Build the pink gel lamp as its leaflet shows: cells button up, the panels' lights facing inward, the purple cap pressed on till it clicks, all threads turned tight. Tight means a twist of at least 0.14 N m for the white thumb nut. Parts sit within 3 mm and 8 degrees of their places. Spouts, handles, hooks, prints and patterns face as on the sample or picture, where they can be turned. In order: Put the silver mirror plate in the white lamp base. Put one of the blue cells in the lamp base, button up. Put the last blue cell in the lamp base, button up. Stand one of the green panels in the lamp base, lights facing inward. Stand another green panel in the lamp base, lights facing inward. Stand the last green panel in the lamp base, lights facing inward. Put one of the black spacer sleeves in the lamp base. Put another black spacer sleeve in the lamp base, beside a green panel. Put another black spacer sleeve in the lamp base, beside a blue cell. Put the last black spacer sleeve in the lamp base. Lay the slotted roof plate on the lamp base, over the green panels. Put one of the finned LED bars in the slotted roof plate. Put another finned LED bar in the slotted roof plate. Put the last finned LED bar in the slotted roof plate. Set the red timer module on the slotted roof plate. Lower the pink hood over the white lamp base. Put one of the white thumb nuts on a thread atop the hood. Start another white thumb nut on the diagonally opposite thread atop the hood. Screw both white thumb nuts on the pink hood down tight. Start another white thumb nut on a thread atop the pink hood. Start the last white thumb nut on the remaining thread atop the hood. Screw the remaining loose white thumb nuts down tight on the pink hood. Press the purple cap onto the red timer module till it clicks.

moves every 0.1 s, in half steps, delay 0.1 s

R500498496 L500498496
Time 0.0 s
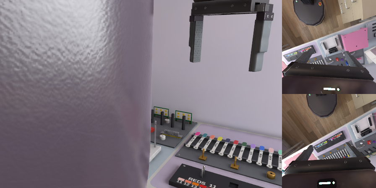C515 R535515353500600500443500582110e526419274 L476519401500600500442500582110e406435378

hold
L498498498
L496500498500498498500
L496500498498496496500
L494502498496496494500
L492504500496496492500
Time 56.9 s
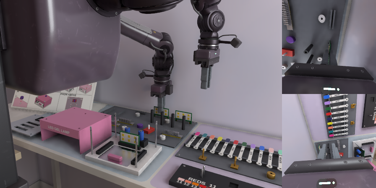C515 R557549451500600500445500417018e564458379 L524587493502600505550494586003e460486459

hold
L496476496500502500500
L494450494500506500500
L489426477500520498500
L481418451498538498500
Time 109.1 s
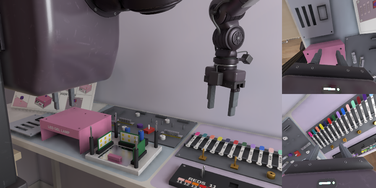C515 R562561423500600501553501415067e574460356 L429571462501600499570500572047e363474462

L395538558502472502500
L407548557500476502500e461518450
L428546548500480502500e485498479
L456538534502486502500
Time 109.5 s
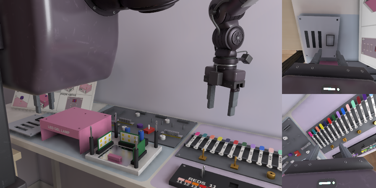C515 R562561423500600501553501415067e574460356 L407580474501600499554501584047e346484444

L479522515
hold
hold
hold
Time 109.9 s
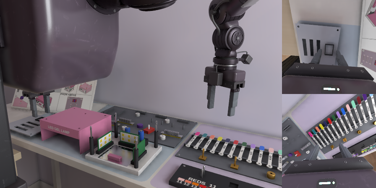C515 R562561423500600500553500415067e574460357 L403584477500600499551500586047e346483443

hold
hold
L502498498
L504498498
hold
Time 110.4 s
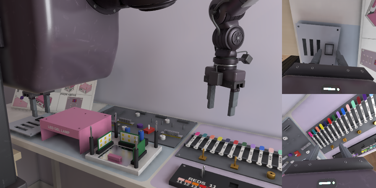C515 R562561423500600500553500415067e574460357 L403584477500600500551500586047e346483443

hold
hold
L500510498
L500522498
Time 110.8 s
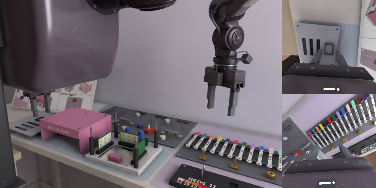C515 R562561423500600501553500415067e574460357 L403585477500600500551500586047e346483444

L500526498
L500522498500500500460
L500512496500500500460
L500502496500500500460
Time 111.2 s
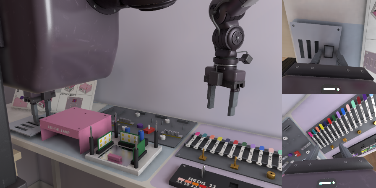C515 R562561423500600500553500415067e574460357 L403590477500600499551501586047e348482446

hold
L502498498500500500465
hold
hold
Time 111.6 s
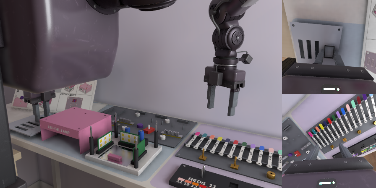C515 R562561423500600501553500415067e574460357 L403590477500600499551501586032e348482446

L500498498
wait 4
L502466498
L506432498e487498483
L520406491500498500500e491496490
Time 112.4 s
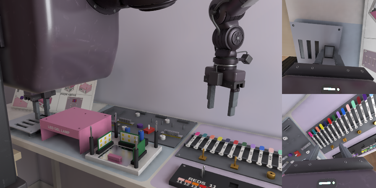C515 R562561423500600500553500415067e574460357 L404585477500600499551500586032e347482445

L541394486e505494510
L571408480
L599432475500498500500
L615460470
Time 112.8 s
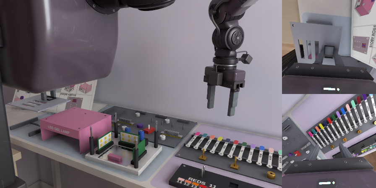C515 R562561423500600501553500415067e574460357 L418564474500600500550500587032e351479450

L620482468
L622494462
L622498454500498500500e632464579
L615498446e637456561
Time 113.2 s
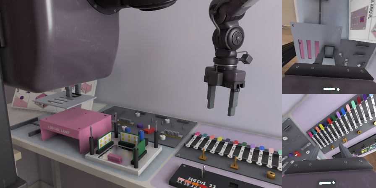C515 R562561423500600500553500415067e574460357 L445562466500600500549500587032e375472470

L611496440e637470545
L606496428e640472529
L602498421500498498500e641472515
L594500415e636490501
